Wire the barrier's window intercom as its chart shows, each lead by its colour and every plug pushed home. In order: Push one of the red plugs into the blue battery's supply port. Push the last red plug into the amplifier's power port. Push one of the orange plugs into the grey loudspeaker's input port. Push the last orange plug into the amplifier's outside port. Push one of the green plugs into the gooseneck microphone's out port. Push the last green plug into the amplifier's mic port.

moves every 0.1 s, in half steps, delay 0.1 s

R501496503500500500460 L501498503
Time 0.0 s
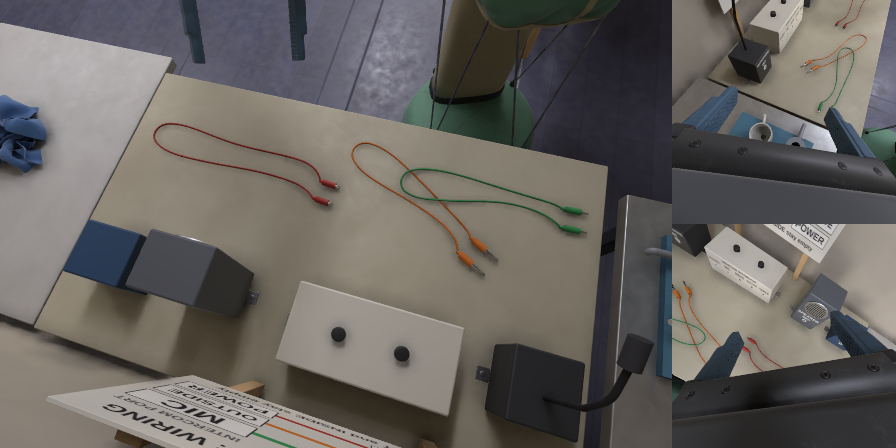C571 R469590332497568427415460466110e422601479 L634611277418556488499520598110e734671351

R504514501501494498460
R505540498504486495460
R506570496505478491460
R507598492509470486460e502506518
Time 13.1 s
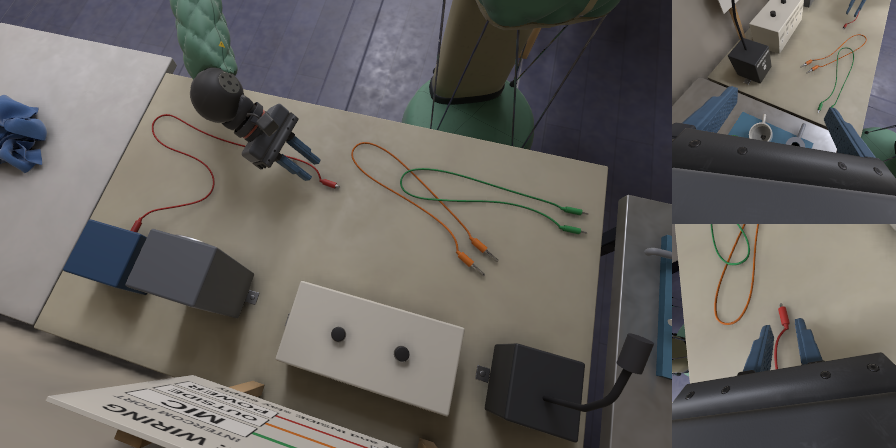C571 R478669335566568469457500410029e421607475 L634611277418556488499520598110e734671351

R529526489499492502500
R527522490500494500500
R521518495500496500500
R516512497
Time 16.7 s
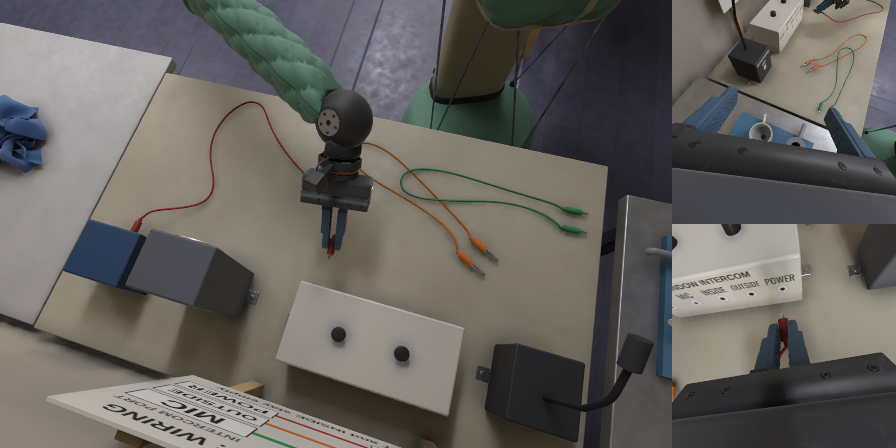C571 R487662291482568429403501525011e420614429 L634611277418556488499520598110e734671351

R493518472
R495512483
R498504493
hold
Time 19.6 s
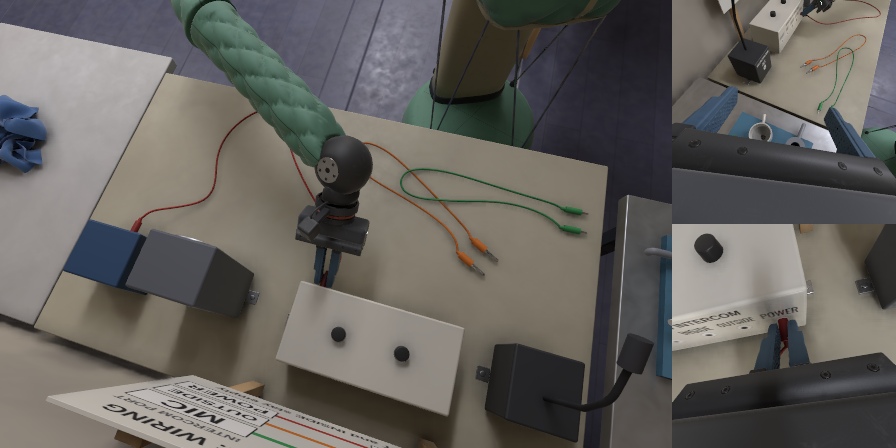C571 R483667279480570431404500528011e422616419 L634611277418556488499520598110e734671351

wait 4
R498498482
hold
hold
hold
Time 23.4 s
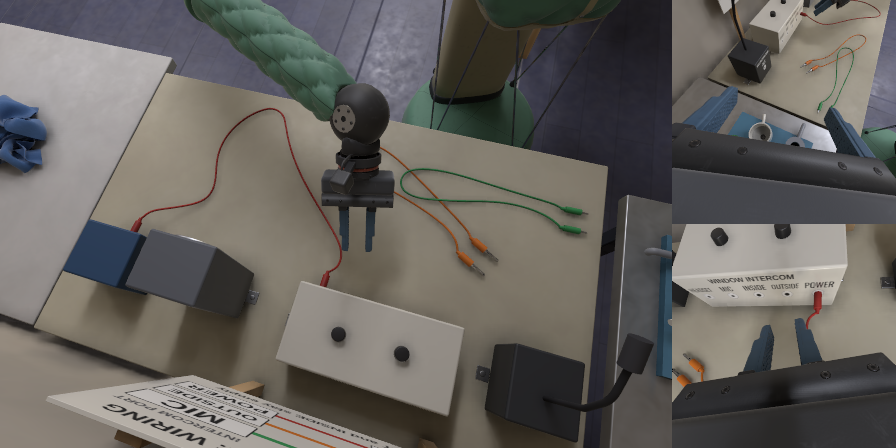C571 R504656293503567426400500496028e420613429 L634611277418556488499520598110e734671351

R609504534498440499500
R609508534498440499500
R607510533498442499500
R600516524498448499500
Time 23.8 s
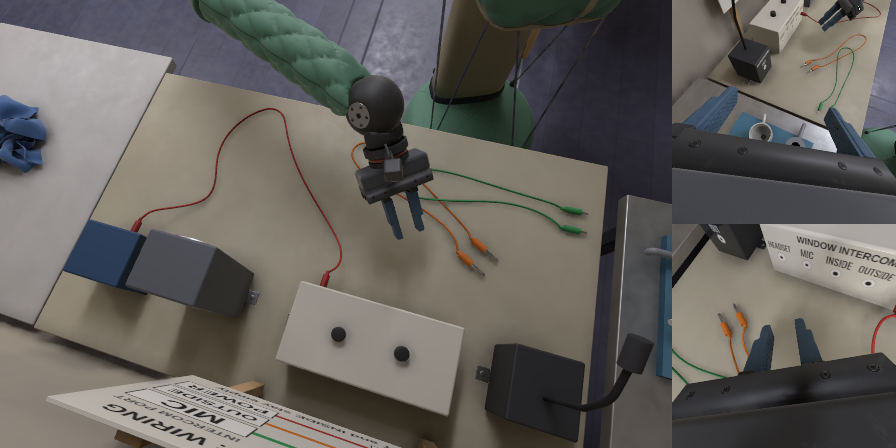C571 R524658299530567432409500459028e420613428 L634611277418556488499520598110e734671351

R588526514498458499500
R568536500500472500500
R544538490500486500500e513514445
R526530486e510514459
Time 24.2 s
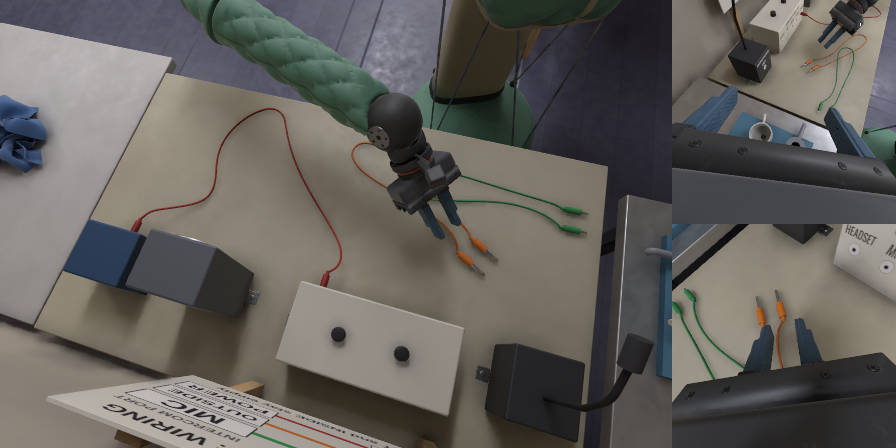C571 R541666300547566442423500437028e422618417 L634611277418556488499520598110e734671351

R517518489500498500500e507510468
R510510497e505506479
Re505506485
R501498503
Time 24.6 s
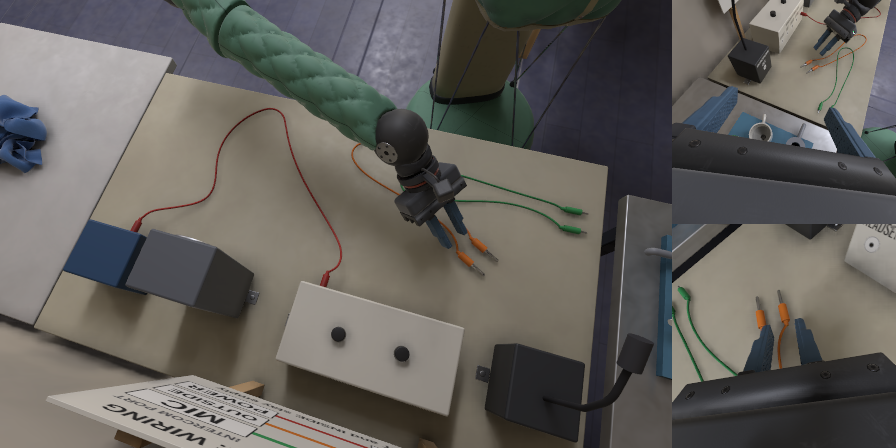C571 R543668298548566443423500436028e423618414 L634611277418556488499520598110e734671351

hold
R503498499
R510508489500496500500
R520518479500492500500
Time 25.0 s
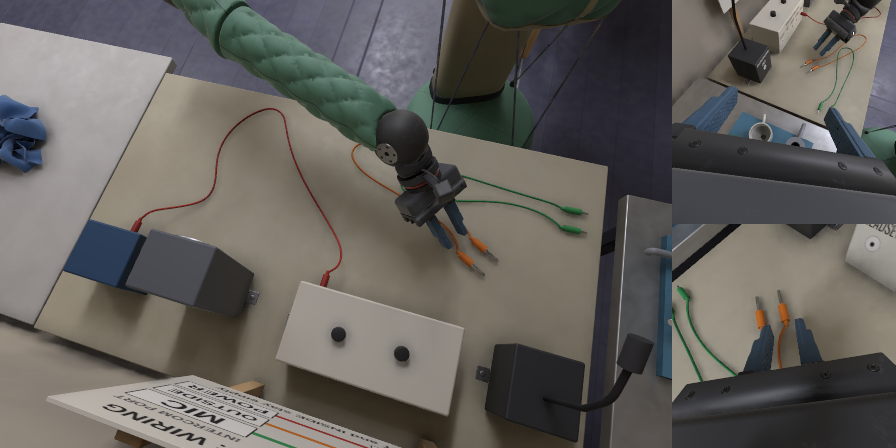C571 R543669298548566443424500436028e423619414 L634611277418556488499520598110e734671351

R524524474498490499500
R522522478498492499500
R516516484500496500500
R513512492
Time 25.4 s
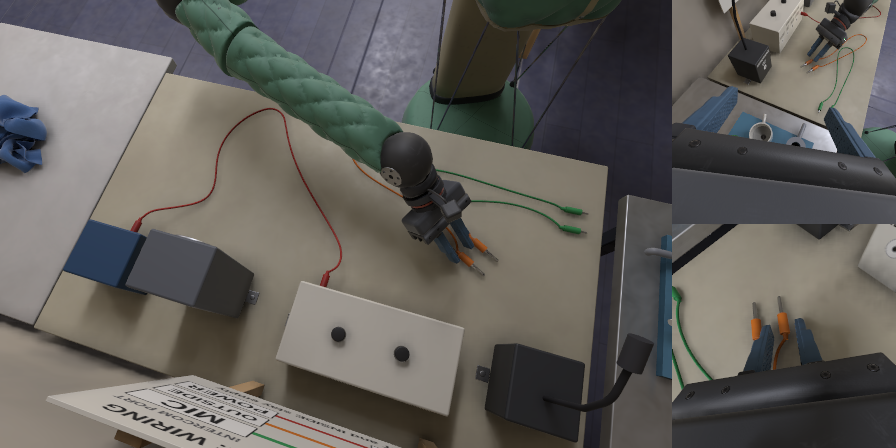C571 R547675292552566446428500431028e426622406 L634611277418556488499520598110e734671351

R510508495
R506504496
hold
R504498501
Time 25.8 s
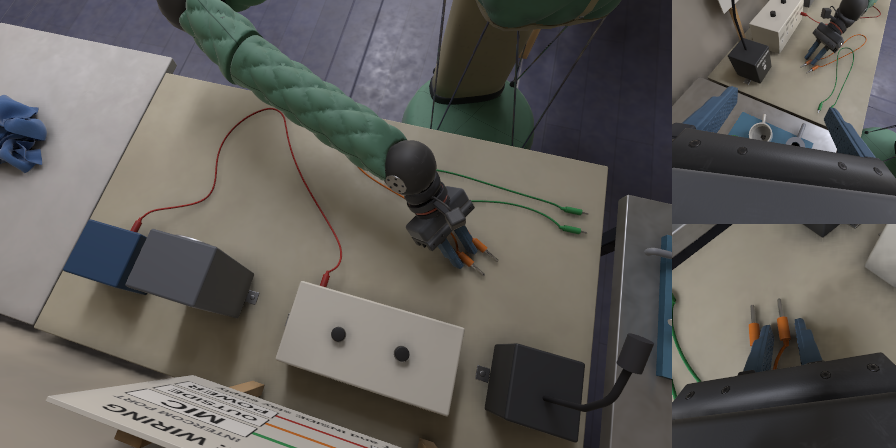C571 R548677291552566446428500431028e427623404 L634611277418556488499520598110e734671351

R503498503500500500472
hold
hold
hold
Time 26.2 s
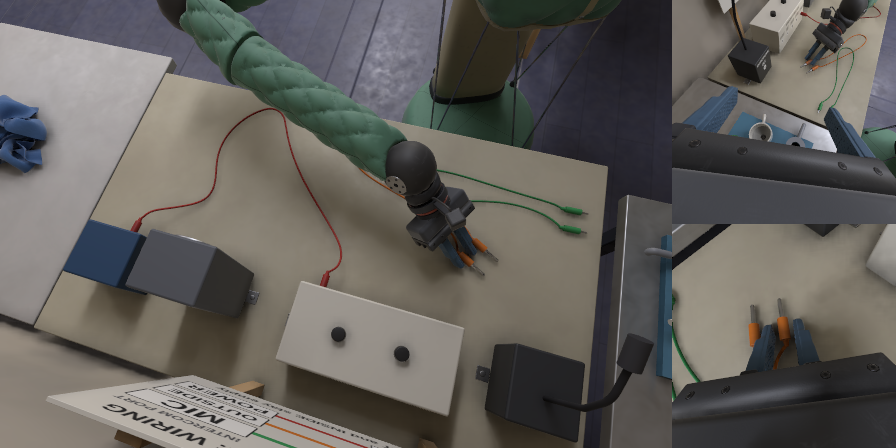C571 R549677291552566446428500431013e427623404 L634611277418556488499520598110e734671351

hold
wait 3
R492472504500502500500
R477446507500506500500
R447432513500516500500
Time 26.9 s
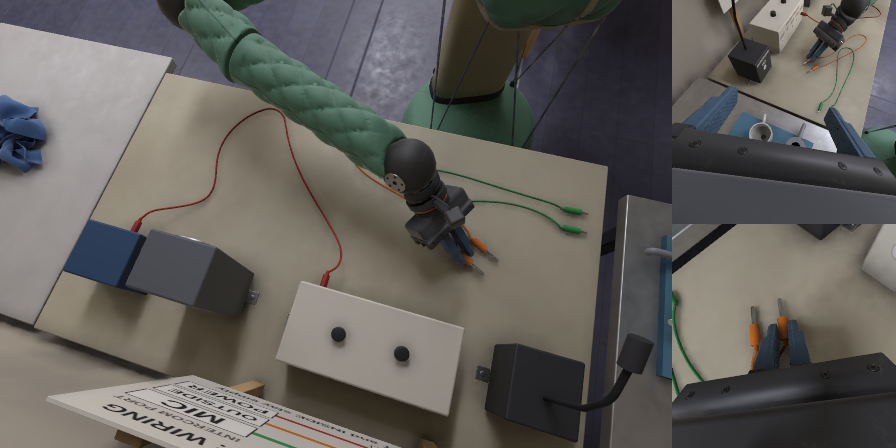C571 R546671291551566445426500432013e426622406 L634611277418556488499520598110e734671351

R418436518500524500500
R393450522498530499500
R382470523500534500500
R380484524500536500500
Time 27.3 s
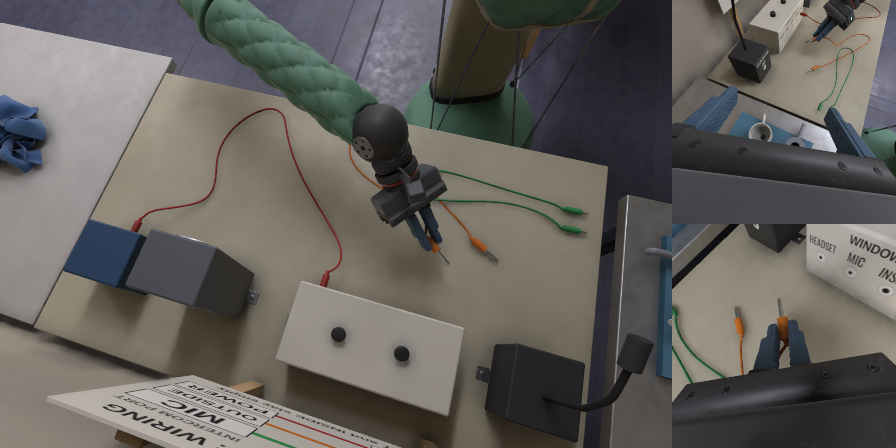C571 R525661296538566435414501449013e420615426 L634611277418556488499520598110e734671351

R378492523499536502500
R373496526499538502500
R377496525500536500500e493482574
R375496524500536500500e496490573
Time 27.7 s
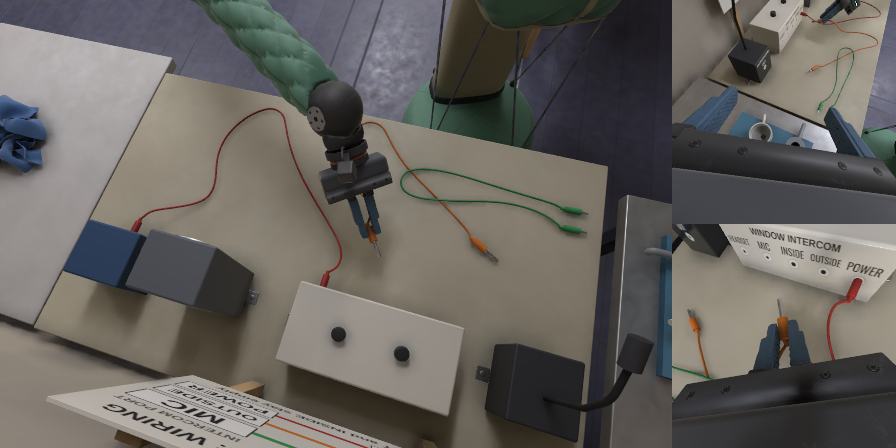C571 R498661301520566427403500474013e418609445 L634611277418556488499520598110e734671351

R371494525500538500500
R374496528500536500500
R376496529501536503500
R376496527501536503500
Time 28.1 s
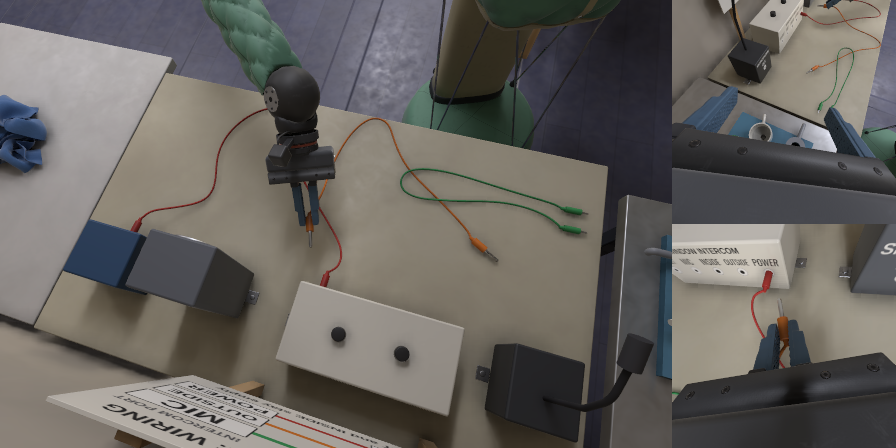C571 R474661306503566425400501497013e419606458 L634611277418556488499520598110e734671351

R377498525500536500500
R385506515500534500500
R397512504500528500500e500508500
R431518486499518502500
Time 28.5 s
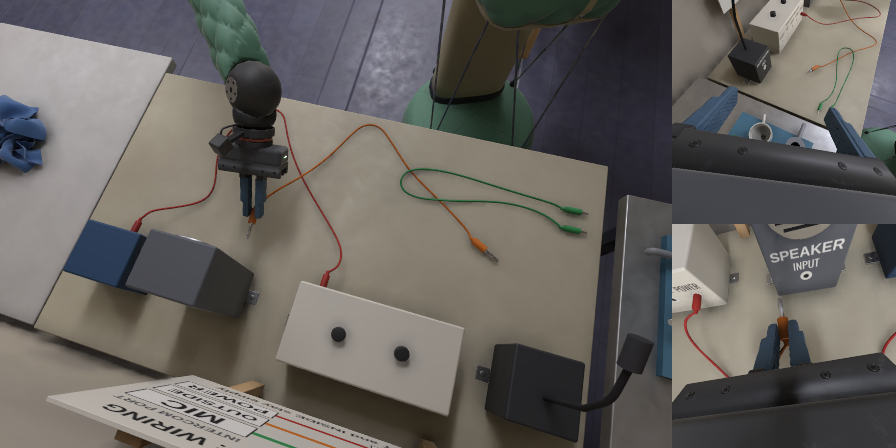C571 R445663310482566427403501524013e420603469 L634611277418556488499520598110e734671351

R462518476499510502500
R485520476
R494510481
R499502491
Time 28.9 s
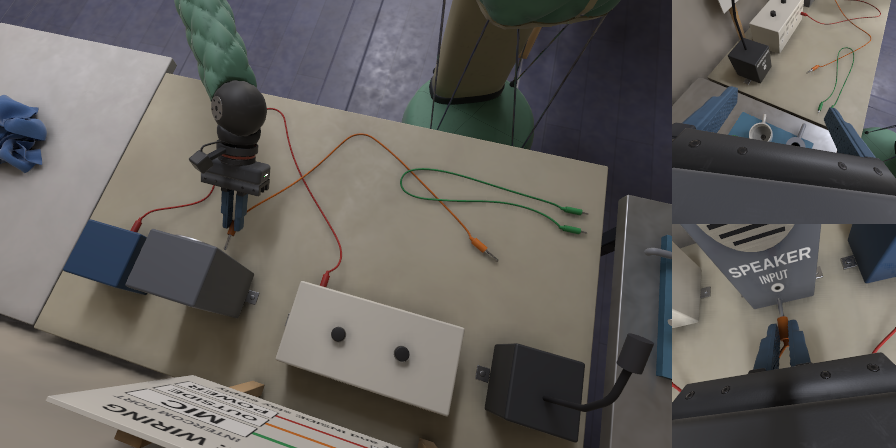C571 R439667305479566428404500529013e419605465 L634611277418556488499520598110e734671352

hold
hold
hold
hold
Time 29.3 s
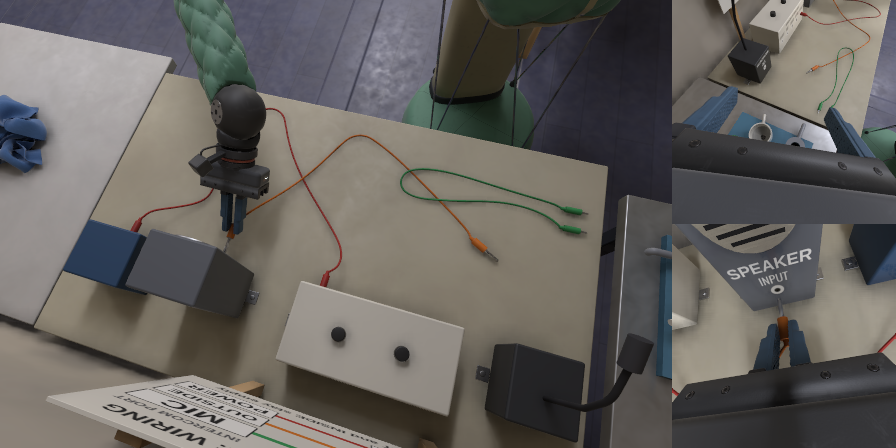C571 R439667304479566428404500529013e419605464 L634611277418556488499520598110e734670352

R501498496
R501498492
R500498489
R499496491
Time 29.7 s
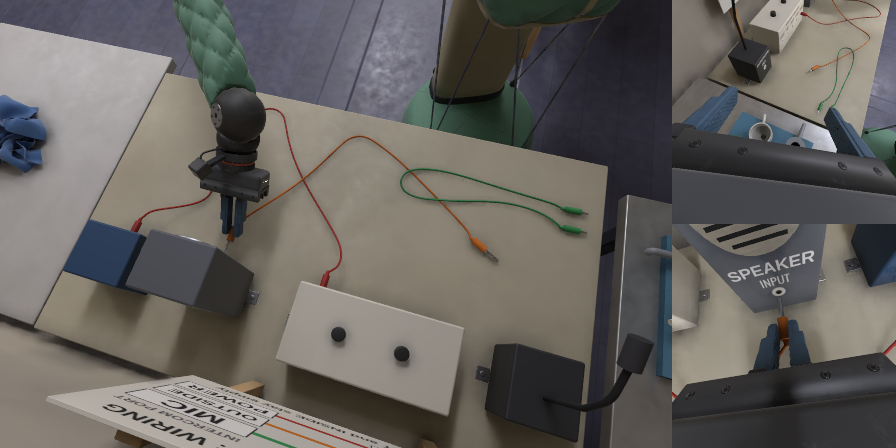C571 R439667303479566428404500529013e419605462 L634611277418556488499520598110e734670352

R500496494
R500494494
R499496491
R499496491
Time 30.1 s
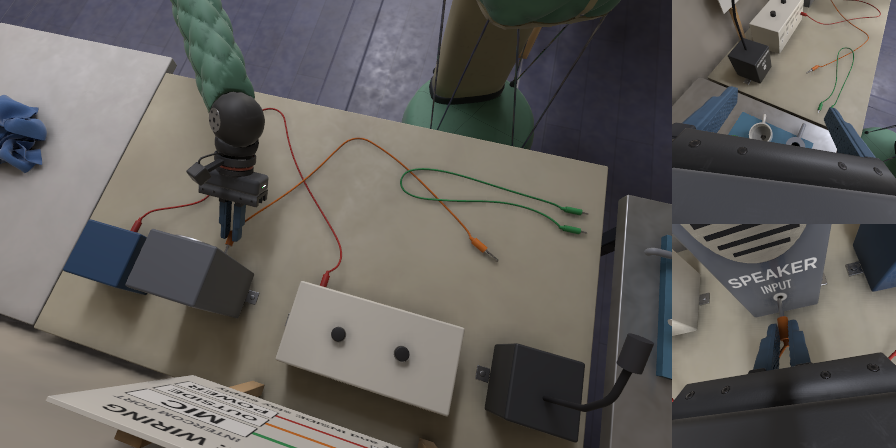C571 R439667301479566428404500529013e419606461 L634611277418556488499520598110e734670352

R499496491
R499496491
R499496491
R499496491
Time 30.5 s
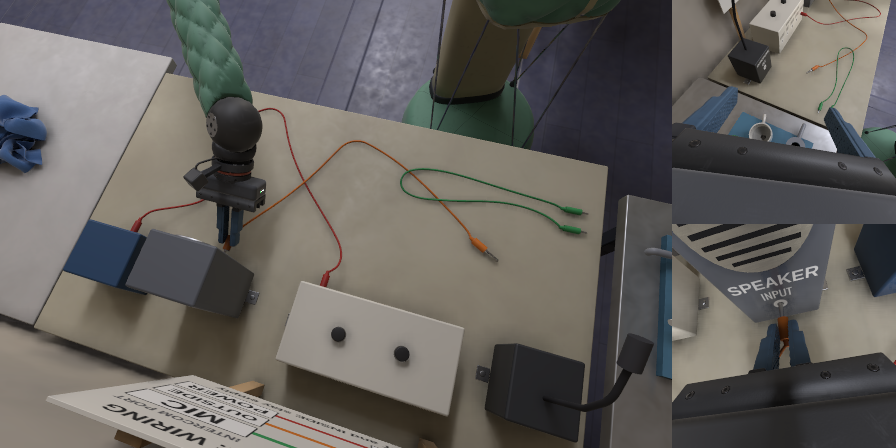C571 R438667298478566428404500529013e419606458 L634611277418556488499520598110e734670352

R499496491497500501500
R500496489
R498496489
R498496489
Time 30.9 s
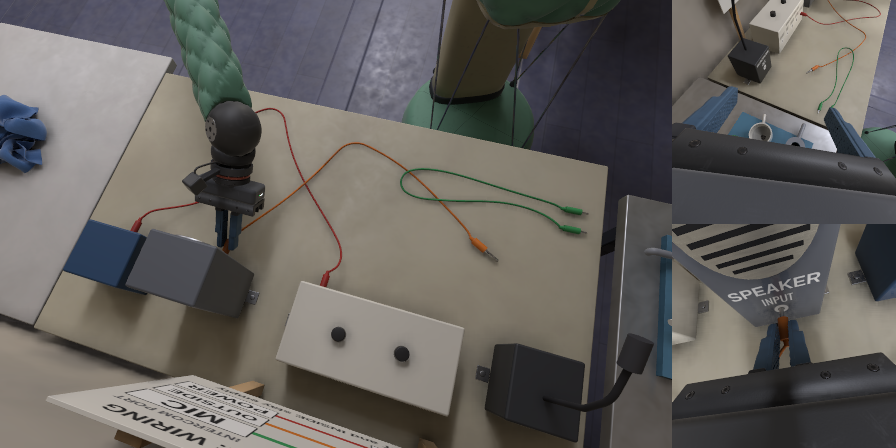C571 R437667297478566428404500529013e419606457 L634611277418556488499520598110e734670352

R496496488
R495496483
R495498483498500499500
R497498484
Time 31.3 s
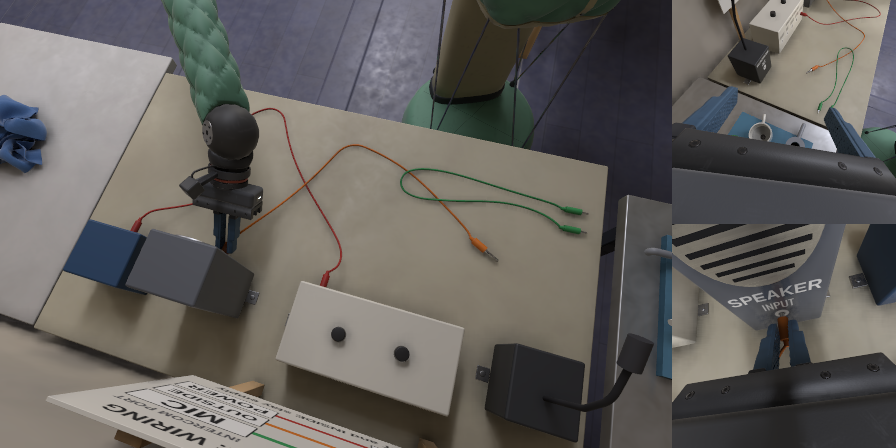C571 R437667295479567428404500528013e418607455 L634611277418556488499520598110e734670352

R497498484500500500500
R497498484
R498496489
hold
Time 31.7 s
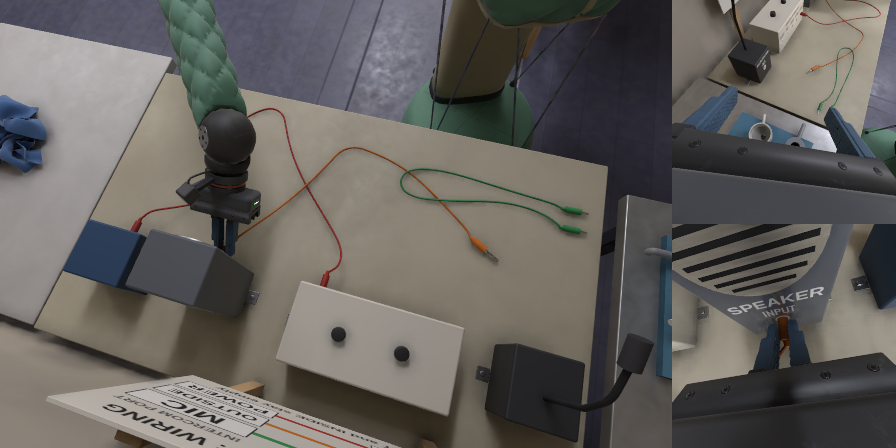C571 R436667294479568429404501528013e418607453 L634611277418556488499520598110e734670352

hold
R501496498
R502498505
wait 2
R505496504
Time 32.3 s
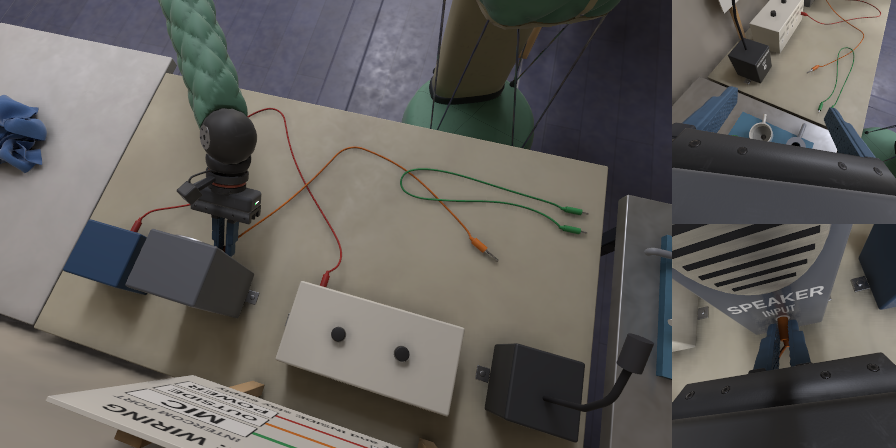C571 R436668294479567429404500529013e418607454 L634611277418556488499520598110e734670352

hold
hold
R503496503500500500516
hold
hold
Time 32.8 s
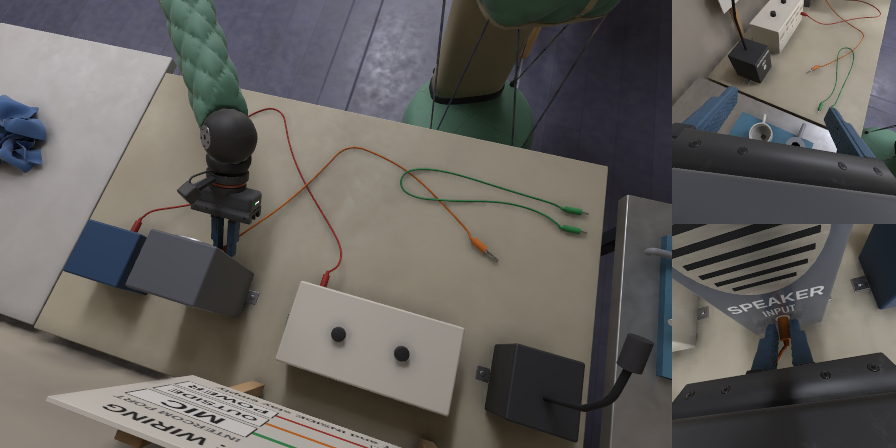C571 R436668294479567429404500529027e418607454 L634611277418556488499520598110e734670352

hold
hold
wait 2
R507474517
R518454534500498500500
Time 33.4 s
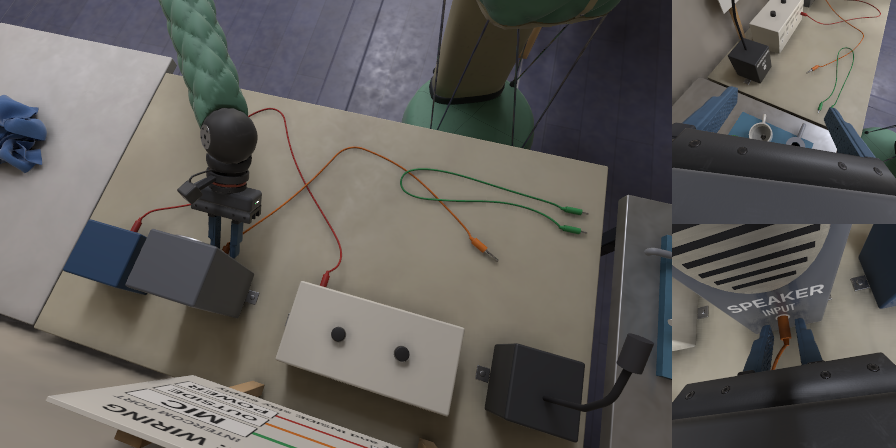C571 R436667294479567429404500529029e418606455 L634611277418556488499520598110e734670352

R550444545500490500500
R585448547500480500500
R613464535500472500500
R626484522500466500500e500506489
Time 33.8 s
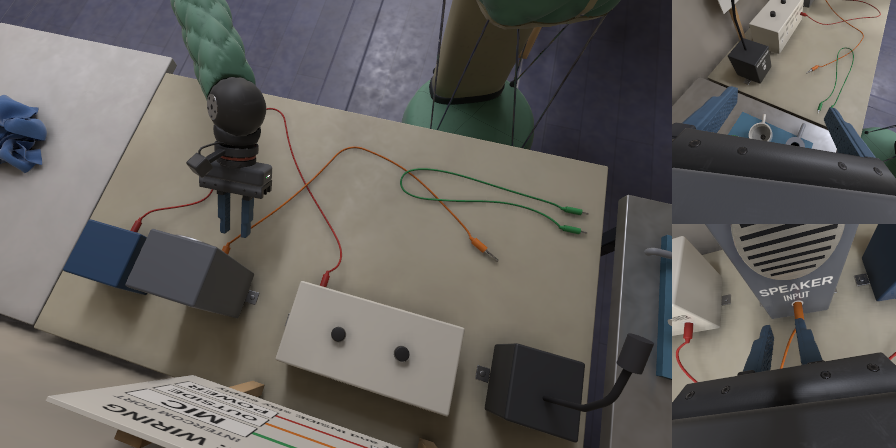C571 R449657303486567427402500519029e419604463 L634611277418556488499520598110e734670352

R633496512500464500500
R636500511500464500500
R638498512500462500500
R637502514500462500500
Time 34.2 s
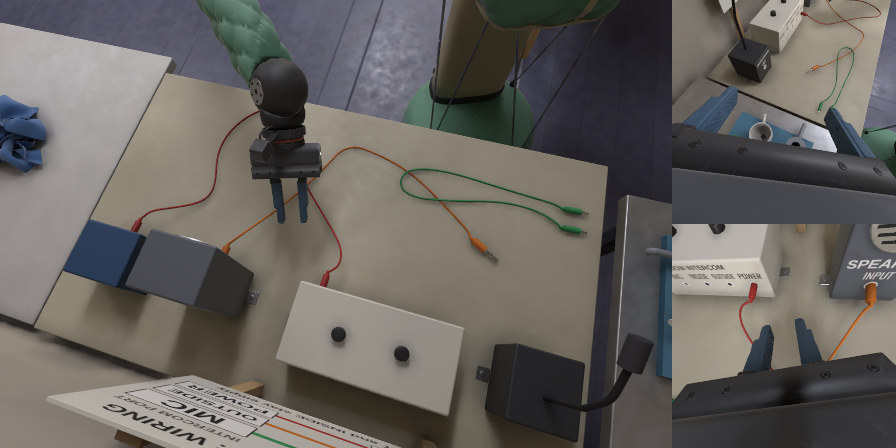C571 R477656305505567426400500493029e419605458 L634611277418556488499520598110e734671351

R637502514500462500500
R636502511500464500500
R638502512501464498500
R633502512501464498500
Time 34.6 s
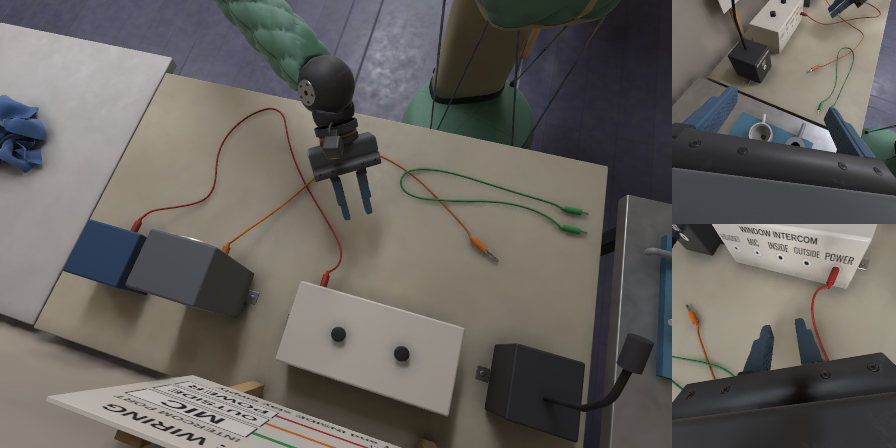C571 R506657307524567430406500467029e418608445 L634611277418556488499520598110e734671351

R631504514500464500500
R631508512500464500500e511526400
R621516504500468500500e513526395
R604524498500474500500e520526399
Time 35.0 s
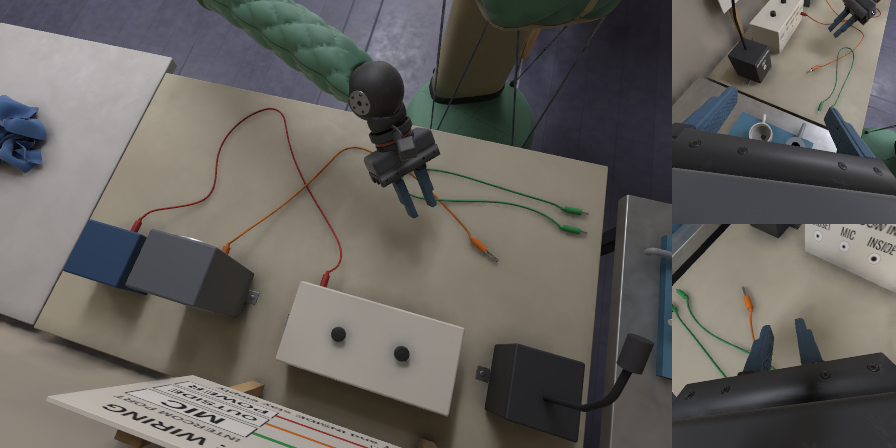C571 R531659309540567438416500446029e419612431 L634611277418556488499520598110e734671351

R574532490500484500500e517528419
R543532485e517522438
R524528487500498500500
R514518490
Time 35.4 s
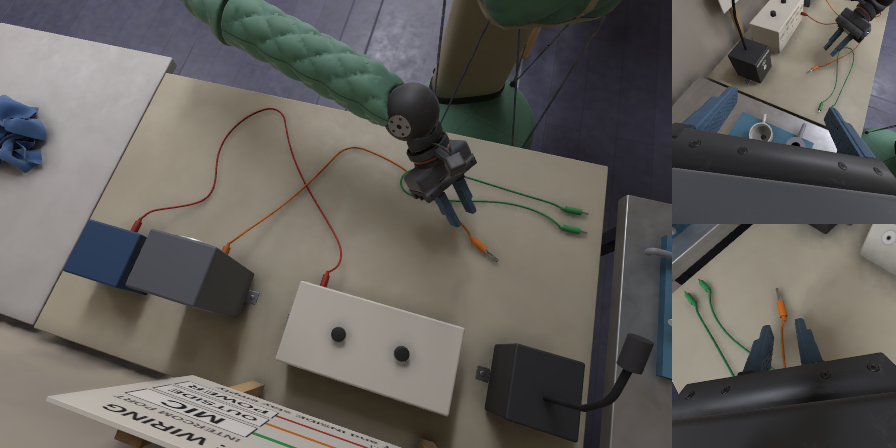C571 R548667306547567443423500436029e423617414 L634611277418556488499520598110e734670351

R506508496
hold
R501496503
hold
